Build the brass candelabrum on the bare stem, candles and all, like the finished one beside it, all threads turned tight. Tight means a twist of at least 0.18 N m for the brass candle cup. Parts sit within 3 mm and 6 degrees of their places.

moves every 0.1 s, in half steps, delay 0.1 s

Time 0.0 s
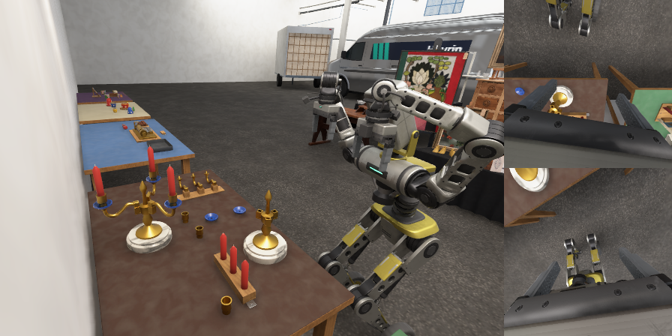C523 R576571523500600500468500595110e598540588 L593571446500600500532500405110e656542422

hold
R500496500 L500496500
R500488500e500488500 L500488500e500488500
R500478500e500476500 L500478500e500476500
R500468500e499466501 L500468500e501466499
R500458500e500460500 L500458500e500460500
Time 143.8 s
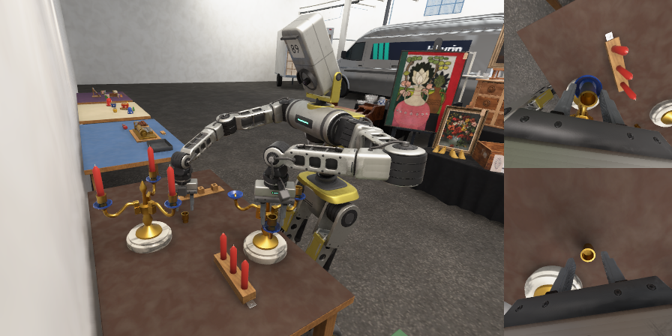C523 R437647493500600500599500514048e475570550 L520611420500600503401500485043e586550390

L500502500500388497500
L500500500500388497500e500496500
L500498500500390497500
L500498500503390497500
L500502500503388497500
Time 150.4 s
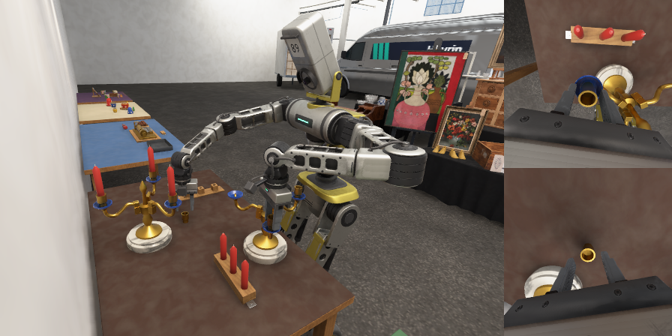C523 R437647493500600500599500514048e475569550 L520612420499600503445497584043e587550390

L500500500500388497500
L499500501500390497500
L500500500500390497500
L500500500500388497500e500498500
L500500500500388497500
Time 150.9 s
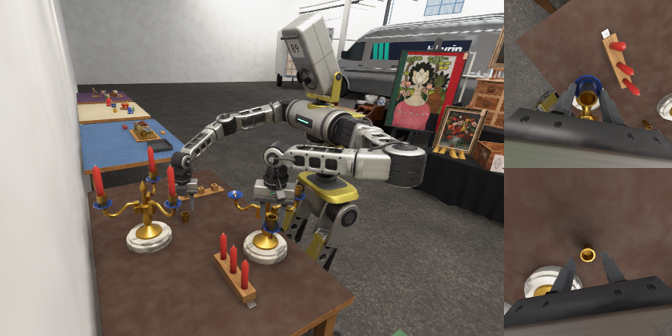C523 R437647493500600500599500514048e475569550 L520612420500600503400500496043e586550390

L500500500501390496500
L500500500501390496500e500496500
L500500500500388497500
L500500500500388497500
L500500500500390497500
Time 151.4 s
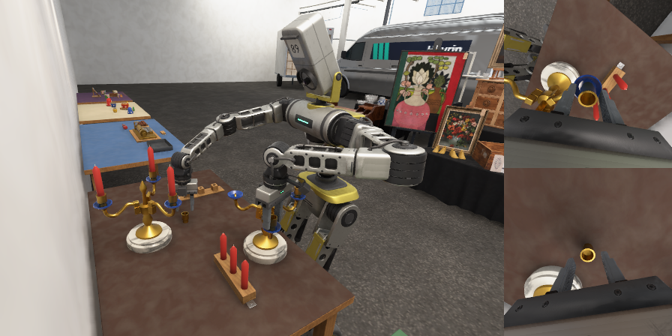C523 R437647493500600500599500514048e475570550 L520612420500600503444502417043e586550390

L500500500500390497500e500496500
L500500500501388499500
L500500500501388499500
L500502500501388496500
L500500500501390496500e500494500
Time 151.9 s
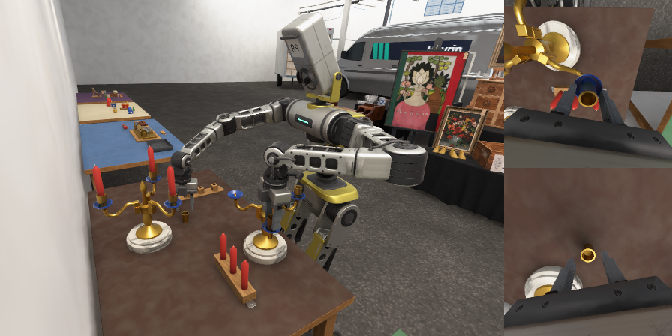C523 R437647493500600500599500514048e475570550 L520612420499600503552503415043e586550390

L500500500500390497500
L500500500500388497500
L500500500500388497500
L500500500500390497500
L501500501500390497500e500494500
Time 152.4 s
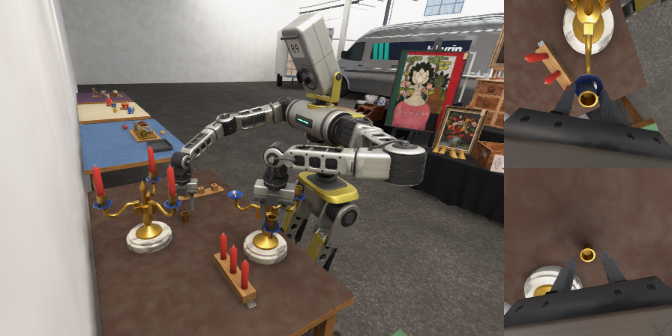C523 R437647493500600500599500514048e475570550 L520612420500600503600500501043e586550390

L500500500501388499500
L500500500501392499500
L500500500501426499500
L500500500501470499500
L500500500500494500500
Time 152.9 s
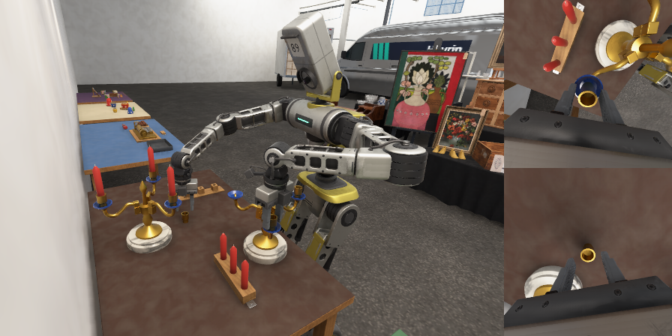C523 R437647493500600500599500514048e475569550 L520612420499600503566498575043e587549390

hold
hold
L500500500500500500479
hold
hold
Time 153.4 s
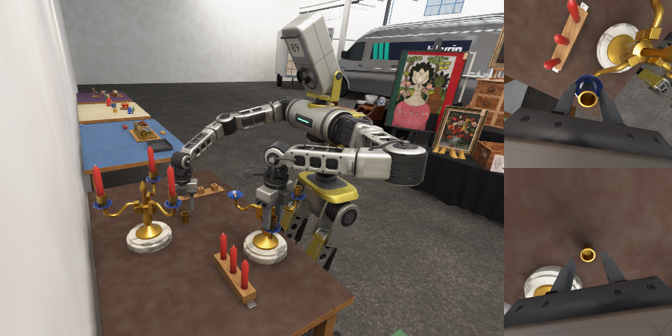C523 R437647493500600500599500514048e475569550 L520612420499600503565498576028e587549390

hold
L500500500500504500500
L500500500500538500492
L500500500499580501500
L500500500499602501500e500494500
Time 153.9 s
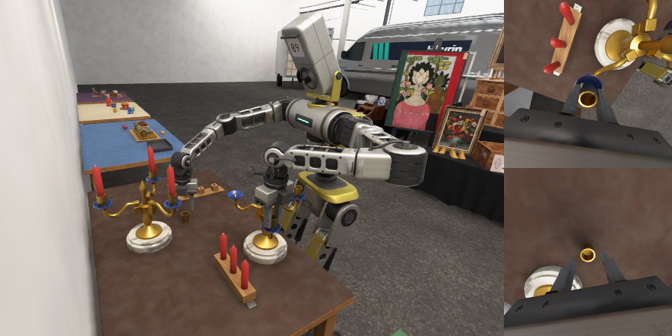C523 R437647493500600500599500514048e475569550 L520612420499600503584499554028e587550390

L500500500500608503500
L500500500500608503500
L500500500500608503500
L500500500500610503500
L500500500499610504500e503496500
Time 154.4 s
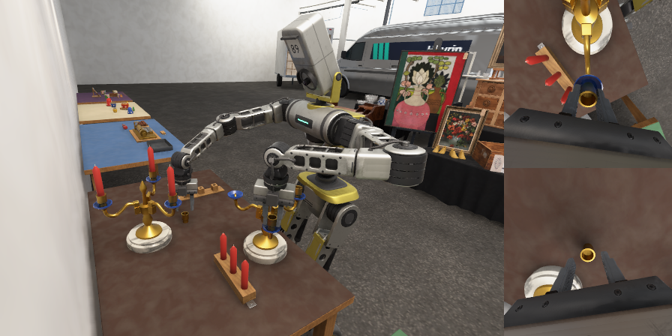C523 R437647493500600500599500514048e475570550 L520612420500600503594502467028e587550390

L500500500499608504500
L500500500497608503500
L500500500497610503500
L500500500499610504500
L500500500500608503500e500494500
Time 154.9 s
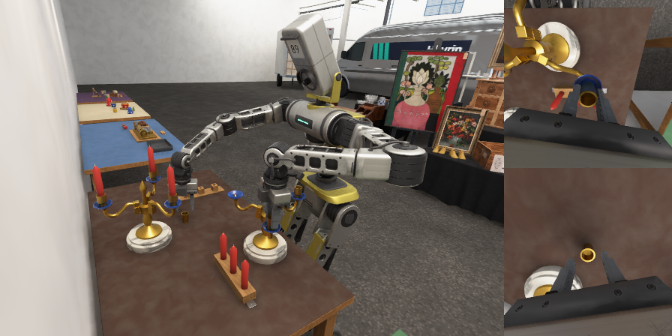C523 R437647493500600500599500514048e475570550 L520612420499600503512503401028e587550390

L500500500499608501500
L500500500499610504500
L500500500499610504500
L500500500499608504500
L500500500499608504500e499494501
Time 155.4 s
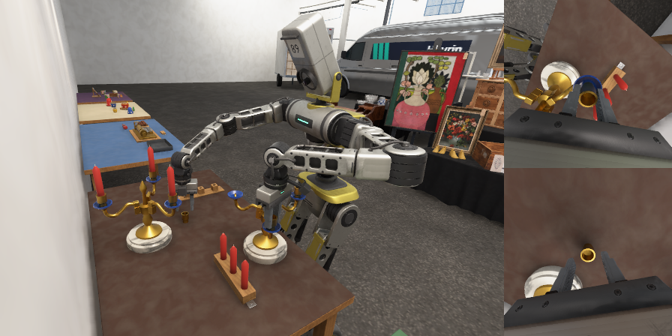C523 R437647493500600500599500514048e475570550 L520612420500600503422502437028e587550390

L500500500499610504500
L500500500499610504500
L500500500500610503500
L500500500500608503500
L501500501500610503500
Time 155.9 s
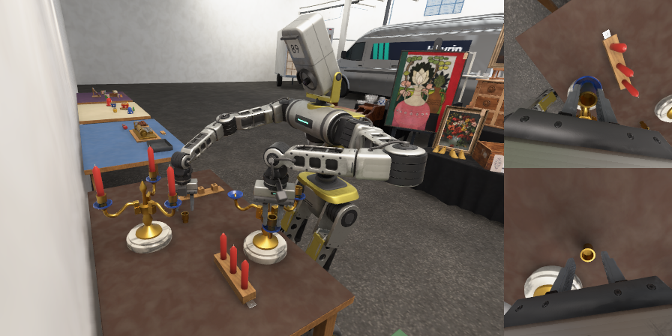C523 R437647493500600500599500514048e475570550 L520612420499600503405498532029e586550390

L503502500497612503504e500496500
L500502500499612504492
L500500500500610503500
L503500500499584501500
L501500499499552501500
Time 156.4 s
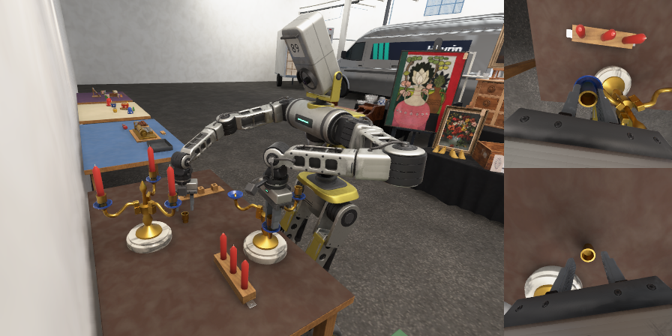C523 R437647493500600500599500514048e475569550 L520612420499600503470497595029e586550390

L501500499500530500500
L501502499500520500500
hold
L499500499500506500500
hold
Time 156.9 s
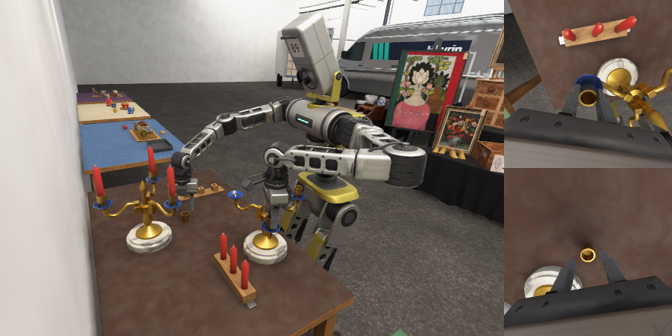C523 R437647493500600500599500514048e475569550 L520612420500600503485497599028e586550390

hold
L500500500500512500500
L500500500500524503500
L500502500501530501500
L500502500500530500500
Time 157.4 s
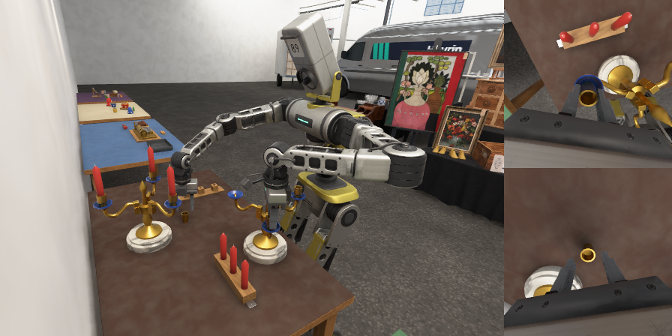C523 R437647493500600500599500514048e475569550 L520612420500600503499497600029e586551390

L500500500500524500500
L500500500501518501500e506494500
hold
hold
hold
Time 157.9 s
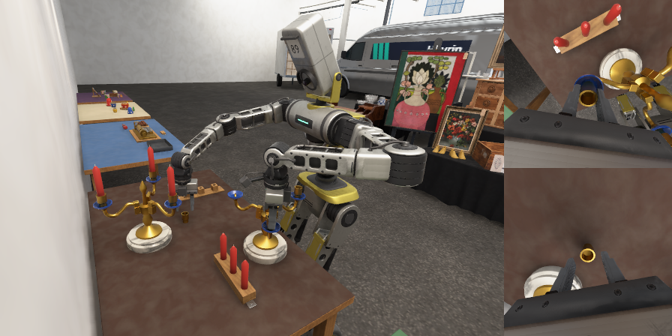C523 R437647493500600500599500514048e475570550 L520612420500600503511497599028e586550390

hold
L500500500500502500515
hold
hold
hold
L500500500500480500500
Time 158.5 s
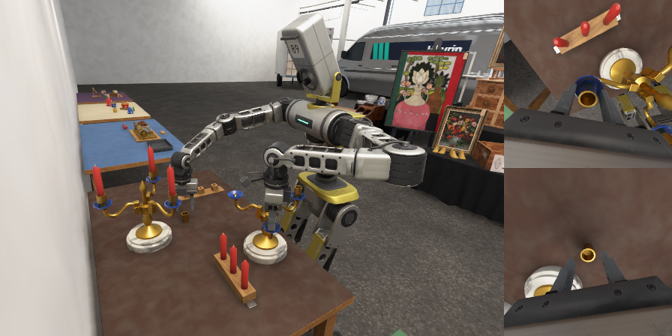C523 R437647493500600500599500514048e475570550 L520612420500600503512497599043e586550390

L500500500501442499500
L500500500501418499500
L500500500500410497500
L500500500500430497500
L500500500501464499500
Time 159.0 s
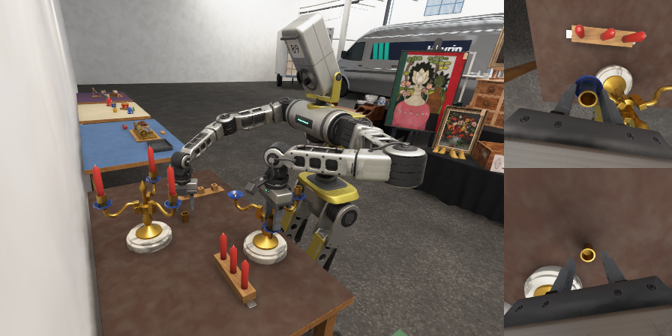C523 R437647493500600500599500514048e475570550 L520612420500600503450497587043e586551390

L500500500500490500500
hold
L500500500500502500479
hold
hold
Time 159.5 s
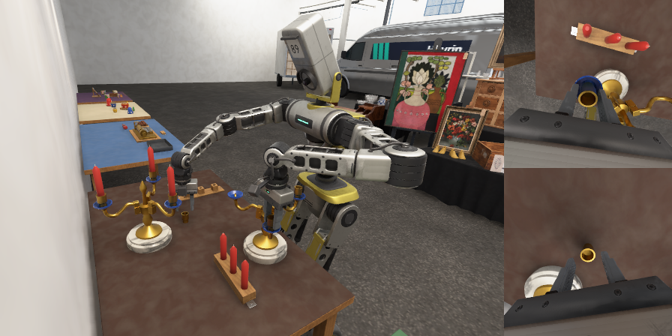C523 R437647493500600500599500514048e475570550 L520612420499600503447497585028e587551390

hold
L500500500500506500500
L500500500500518500492e500490500
L500500500500526500500
L500500500500528500500
L501502499500528500500
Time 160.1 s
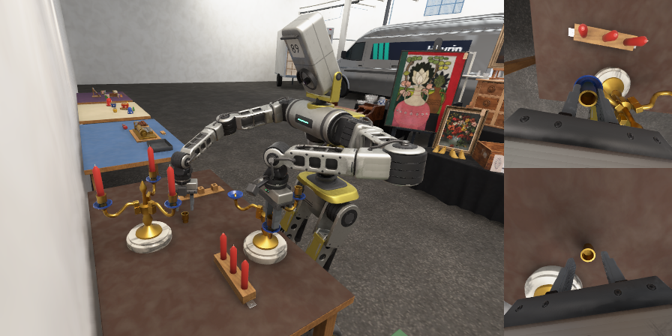C523 R437647493500600500599500514048e475570550 L520612420500600503458497591028e586549390

L501502499499522501500
L501502499499514501500
L501502501500508500500
hold
hold
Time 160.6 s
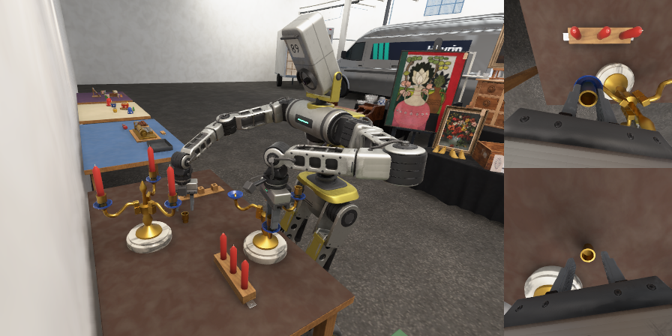C523 R437647493500600500599500514048e475570550 L520612420499600503469497595028e586550390

R501512499
R501524499
R501536499
R499540499499500501500
R500534500
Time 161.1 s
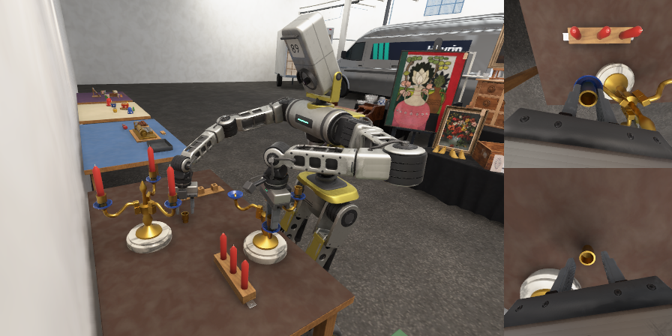C523 R437653493500600500599500514048e477574548 L520612420499600503469497595028e586550390

R500524500
R499512501
hold
R500500500
R500500500500500500475
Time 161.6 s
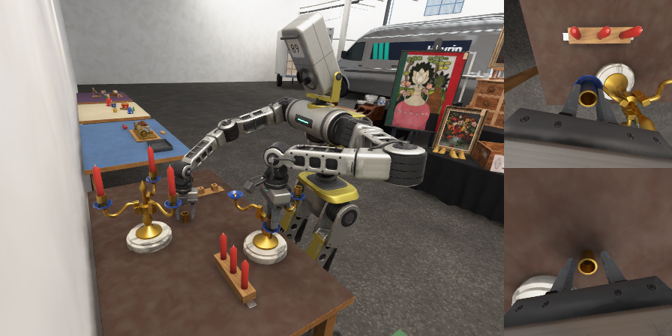C523 R437657493500600500599500515048e477575547 L520612420499600503469497595028e586550390

hold
R500500500
hold
hold
R500500500500500500492
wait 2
L500502500500502500515
hold
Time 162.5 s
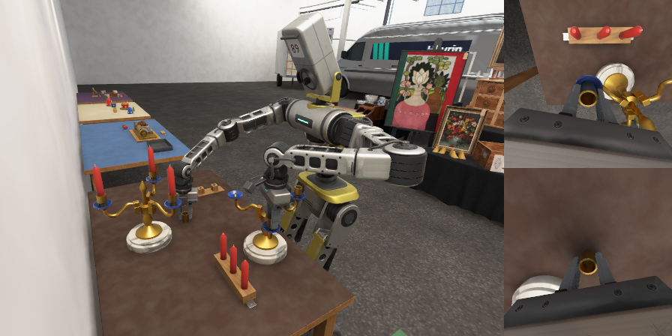C523 R437657493500600500599500515029e477575547 L520612420499600503470497595033e586550390

hold
hold
R501490499500498500500 L500490500
R501470499500496500500 L501472499
R510446496500488500500 L500456497
R528428488500474500500 L494448494
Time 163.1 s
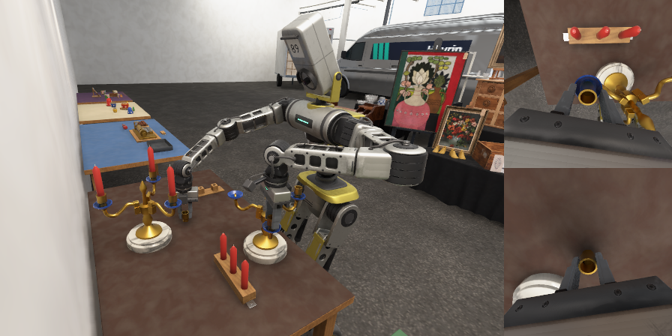C523 R438653493500600500599500517029e476572549 L520608420499600503470497595043e587549390

R545418480500460500500 L486460486
R556418474500450500500 L477486475
R565420471500444497500 L464514462499500499497
R568422471500438497500 L453538451
R569424469500434497500 L446554447497500500500
